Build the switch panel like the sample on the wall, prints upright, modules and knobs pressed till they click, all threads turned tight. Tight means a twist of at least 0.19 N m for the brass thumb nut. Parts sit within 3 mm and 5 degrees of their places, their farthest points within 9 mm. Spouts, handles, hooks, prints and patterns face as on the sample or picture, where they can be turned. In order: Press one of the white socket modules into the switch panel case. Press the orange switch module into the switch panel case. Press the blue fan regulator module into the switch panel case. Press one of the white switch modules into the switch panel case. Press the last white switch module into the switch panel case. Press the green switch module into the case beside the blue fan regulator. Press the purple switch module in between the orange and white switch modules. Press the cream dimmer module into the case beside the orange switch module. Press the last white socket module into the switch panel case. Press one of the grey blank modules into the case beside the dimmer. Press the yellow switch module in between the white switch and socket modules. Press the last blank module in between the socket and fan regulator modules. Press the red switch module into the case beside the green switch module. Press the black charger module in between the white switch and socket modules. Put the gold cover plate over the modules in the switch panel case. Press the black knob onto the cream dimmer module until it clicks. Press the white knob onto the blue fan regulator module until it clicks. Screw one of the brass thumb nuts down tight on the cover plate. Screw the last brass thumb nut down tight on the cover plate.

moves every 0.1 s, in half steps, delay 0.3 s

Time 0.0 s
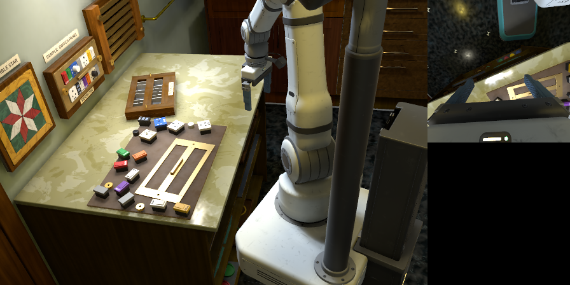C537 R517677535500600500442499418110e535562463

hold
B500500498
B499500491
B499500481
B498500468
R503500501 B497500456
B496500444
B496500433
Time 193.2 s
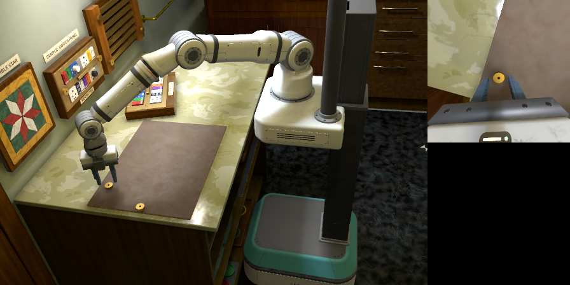C537 R389727505500600500599500517042e466632544

R502502499500500500460
R500500500500500500465
hold
hold
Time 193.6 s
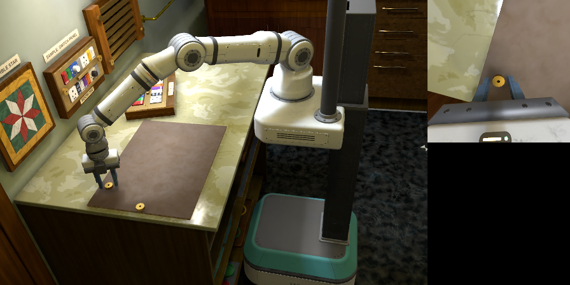C537 R390731505500600500599500517035e466634544

R501498502
R502490503
R501478511500498500500
R506454531500492500500
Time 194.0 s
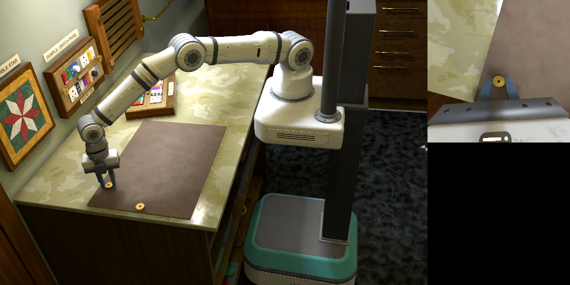C537 R390731505500600500599500517026e466634544

R510434559500486500500
R516428590500478500500
R520440613500470500500
R524462629502466499500
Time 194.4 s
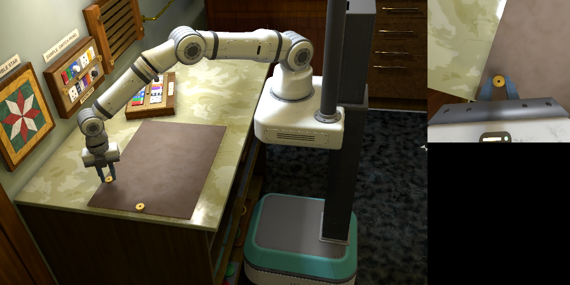C537 R390725510500600500598500520026e466629545

R526482635502466499500
R525494638502466499500
R525498638502466499500
R525500638502464499500
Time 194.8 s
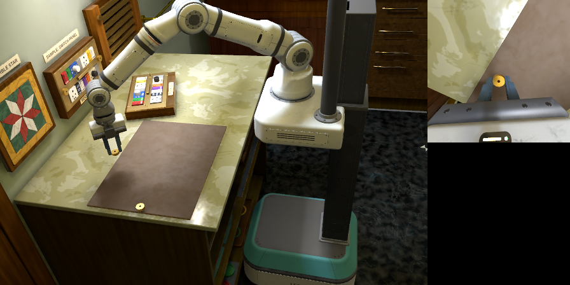C537 R394715533499600500591501541026e470610558

R524500636500464500500
R524498636500464500500
R525498638502464499500
R525500638502464499500
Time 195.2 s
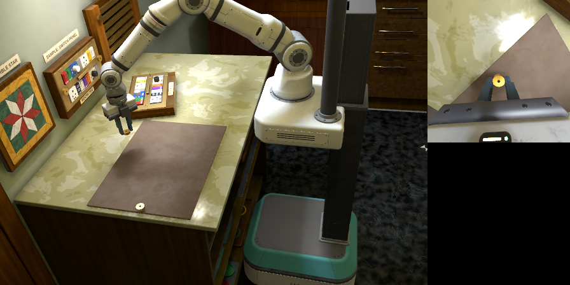C537 R399715562500600500578500562026e473601572

R526502635502466499500
R524500627500468500500
R520500613500472500500
R514504586502478499500
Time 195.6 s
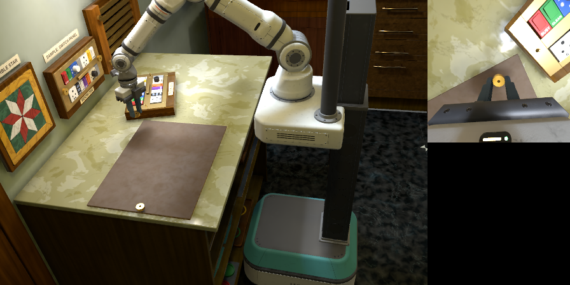C537 R404715590500600499560500580026e475596587

R510510559502484499500
R505508529
R502504512501496502500
R501502502
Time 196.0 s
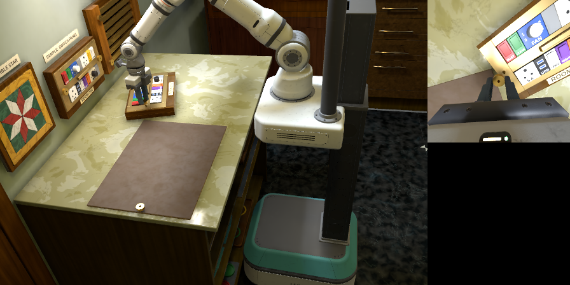C537 R407715612500600500544500590026e477596599

hold
hold
hold
R500502500
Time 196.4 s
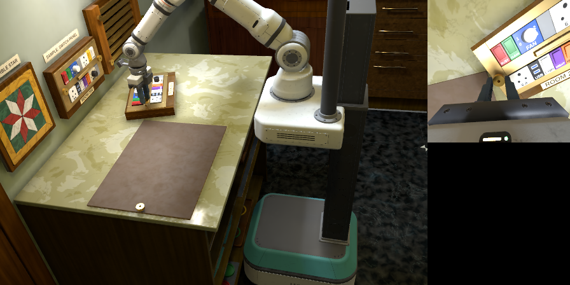C537 R408717614500600500542500591026e477596601

R499506498499500498500
R499510498
R501510497
R502510499
R502508499
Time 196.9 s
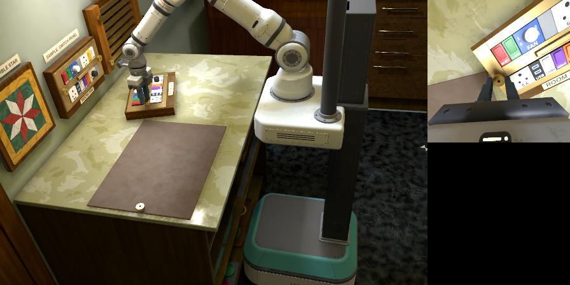C537 R408717614500600500542500591026e477597601

R500512500
R500516500
R500518500
R500520500
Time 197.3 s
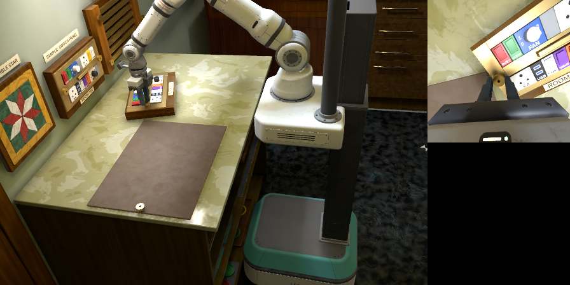C537 R408719614500600500542500591026e476597601

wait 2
R500518500
R500516500
R500510500
R500502500
R500494500
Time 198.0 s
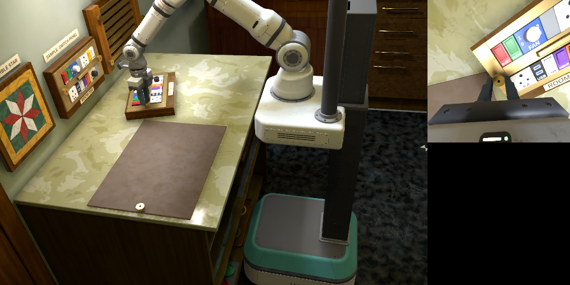C537 R408719614500600500542500591026e476598601

R500488500
R502486499
R500490500
R500494500
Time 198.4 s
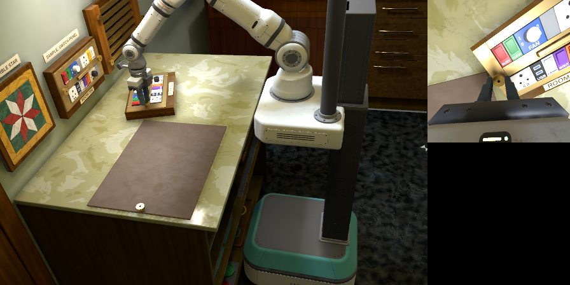C537 R408718614501600500542500591026e476597601

hold
hold
hold
R500506500501500502500
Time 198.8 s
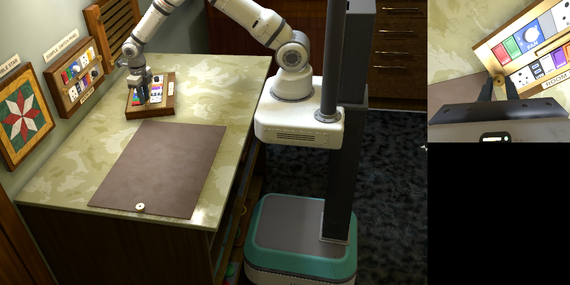C537 R408716614501600500542500591026e477596601

R500510500
R500512500
R500510500
R501510502
R501510502
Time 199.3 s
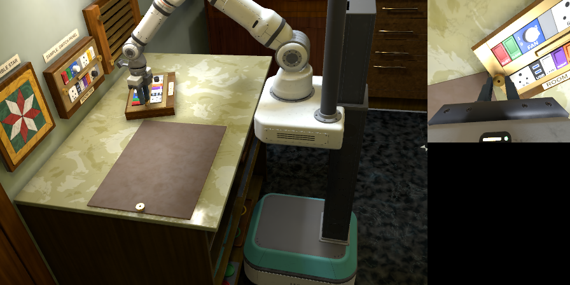C537 R408717614500600500542500591026e477597601

R501514502
R501516502
R501520502
R501522502
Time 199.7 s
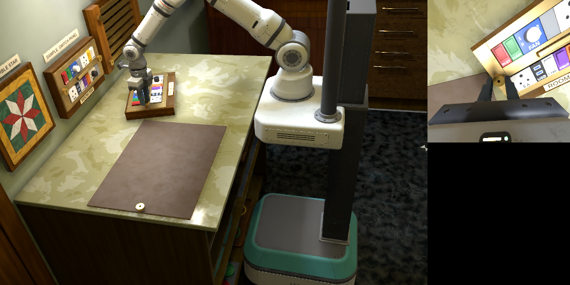C537 R408719614499600500542500591026e476597601

hold
hold
R502518499
R503504498
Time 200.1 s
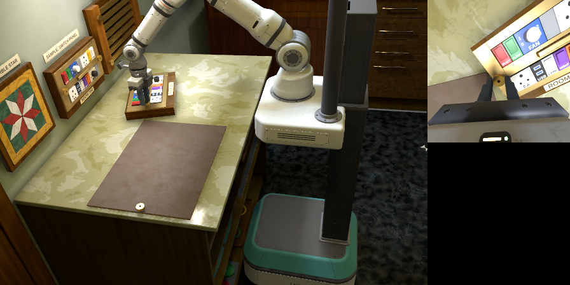C537 R408719614499600500542500591026e476597601

R503496498
R503490498
R503482498
R503474498
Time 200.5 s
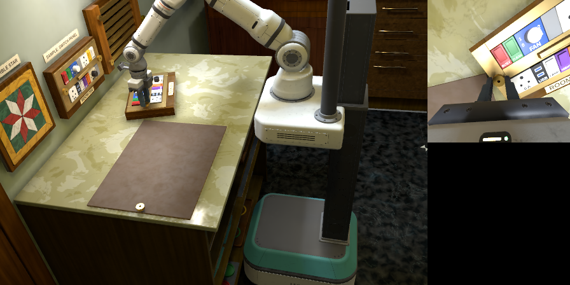C537 R407720614499600500542500591025e475598602

R501472497
R501482497
R500498500
hold
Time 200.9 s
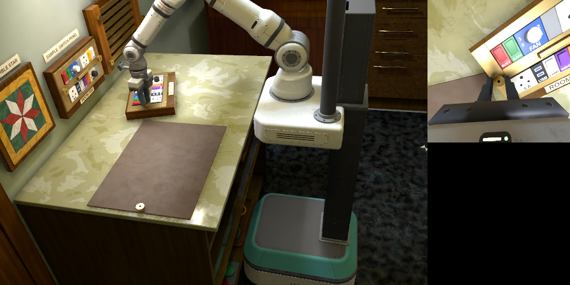C537 R408720614500600500542500591025e476597602

hold
hold
R501496490
R503498477500502500500
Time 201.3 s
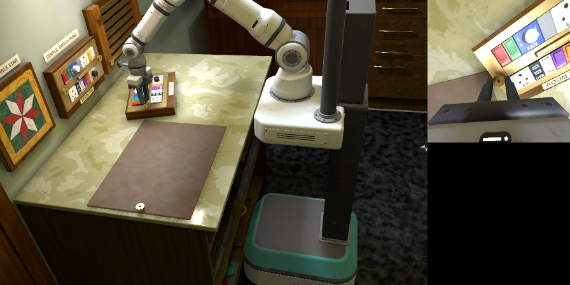C537 R408717614500600500542500591025e477596601

R506508450502504499500
R511524425500506500500
R511538406500506500500
R513544405500506500500
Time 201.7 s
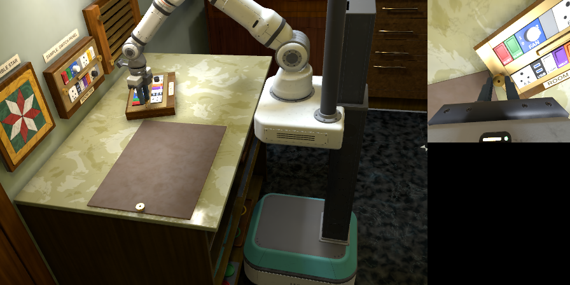C537 R408716613500600500542500591025e477596600

R511542425
R506538450498502501500
R502526476
R502514492
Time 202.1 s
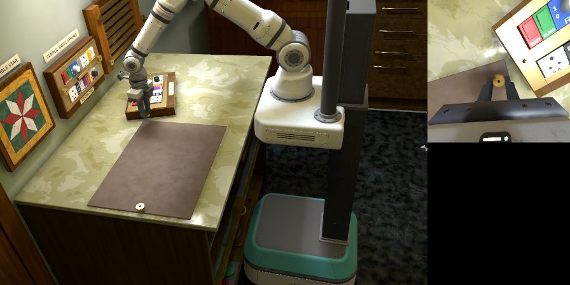C537 R410723595500600501546499589025e475597591

R502506499
hold
hold
R500498500
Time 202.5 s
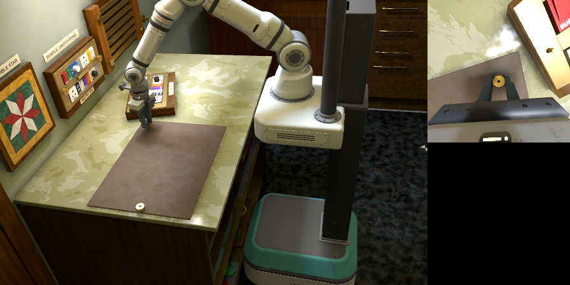C537 R411729588500600500547500588025e473600588

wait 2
R500502500
R500506500
R500510500
R500512500
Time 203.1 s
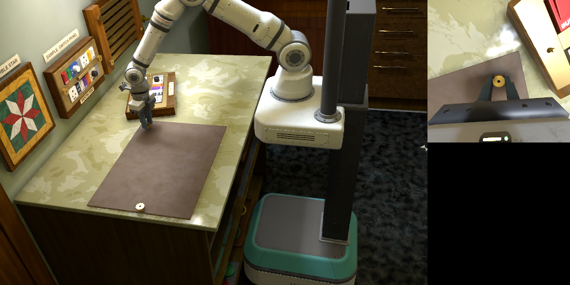C537 R411729588500600500547500588025e473600588

R500512500
R500510500
R500500500
hold
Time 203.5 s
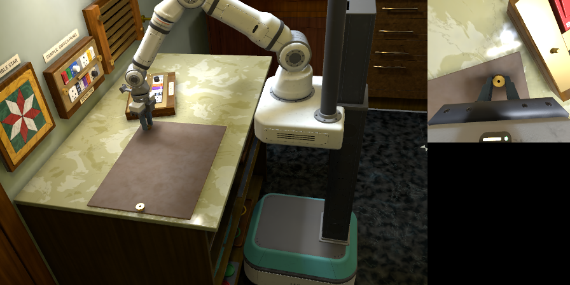C537 R411731588500600500547500588025e472601588

hold
hold
hold
hold
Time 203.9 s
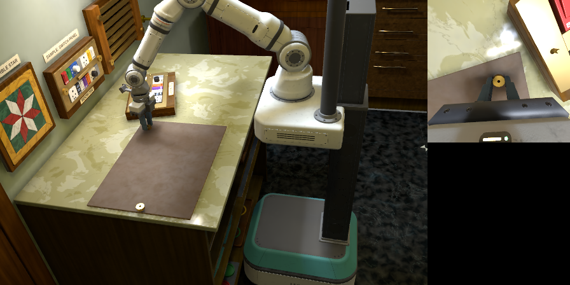C537 R411731588500600500547500588025e472601588

R500500500500500500513
hold
hold
hold
R502496499
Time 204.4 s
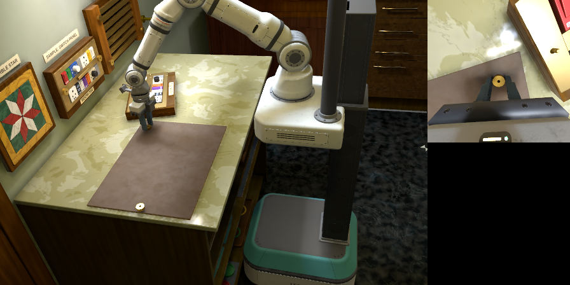C537 R411731588500600500547500588033e472601588

R502488499502502499500
R502476499
R500464500
R501462502
R501472502
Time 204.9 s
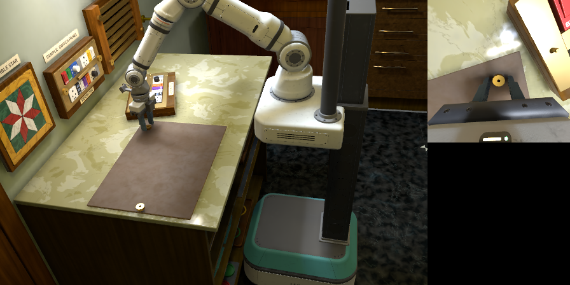C537 R411730588500600500547500588038e472600588

R502488499499500498503
R502504499
R500510500500500500500
R500510500
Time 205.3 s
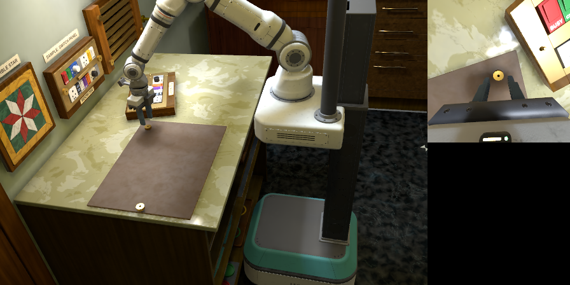C537 R411724588500600501548499588038e475597587

R500506500
hold
hold
hold
